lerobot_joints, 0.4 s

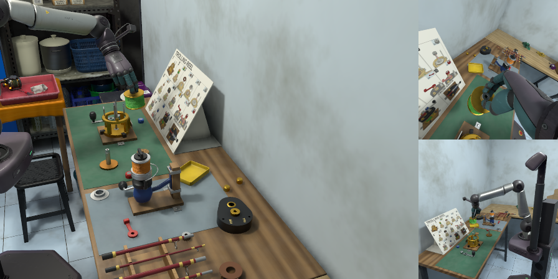R joints -38 16 3 90 -42 76 123, 502 206 234, 25 10 -96, 41 -91 1, 13, tips 14 32 125, 24 61 126, 6 59 125, -10 43 56, -22 42 51. Torso joints 575. Base. Camera 689 -1187 794, 6 88 -48, 100 -5 3
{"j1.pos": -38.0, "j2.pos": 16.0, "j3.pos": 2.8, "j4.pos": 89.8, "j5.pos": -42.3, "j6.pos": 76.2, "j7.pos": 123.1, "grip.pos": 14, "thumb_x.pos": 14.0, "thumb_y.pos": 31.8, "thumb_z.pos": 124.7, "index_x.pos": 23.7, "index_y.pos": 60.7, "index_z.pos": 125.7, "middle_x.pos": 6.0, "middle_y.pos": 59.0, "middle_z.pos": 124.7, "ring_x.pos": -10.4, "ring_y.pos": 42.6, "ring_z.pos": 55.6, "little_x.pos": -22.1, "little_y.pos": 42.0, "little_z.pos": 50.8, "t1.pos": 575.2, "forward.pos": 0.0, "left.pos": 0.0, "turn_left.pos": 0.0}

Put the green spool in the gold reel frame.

{"j1.pos": -49.4, "j2.pos": 18.4, "j3.pos": 7.4, "j4.pos": 84.5, "j5.pos": -39.5, "j6.pos": 91.7, "j7.pos": 136.5, "grip.pos": 0, "thumb_x.pos": 18.0, "thumb_y.pos": 47.8, "thumb_z.pos": 119.7, "index_x.pos": 22.8, "index_y.pos": 50.9, "index_z.pos": 122.5, "middle_x.pos": 5.4, "middle_y.pos": 52.8, "middle_z.pos": 121.7, "ring_x.pos": -10.7, "ring_y.pos": 42.8, "ring_z.pos": 55.1, "little_x.pos": -21.5, "little_y.pos": 41.2, "little_z.pos": 51.1, "t1.pos": 575.3, "forward.pos": 0.0, "left.pos": 0.1, "turn_left.pos": 0.0}
